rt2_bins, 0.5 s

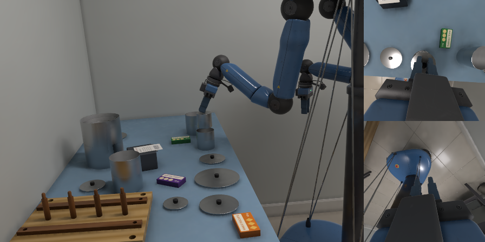R 193 -210 97, 0 0 -100, 5 -100 0, 21. L 505 248 189, 35 25 -91, 58 -82 0, 16. Base. Camera -412 1532 574, 61 -75 -27, -79 -61 -8

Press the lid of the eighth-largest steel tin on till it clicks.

0 128 128 128 128 128 128 199 128 128 104 128 128 128 255 128 128 128
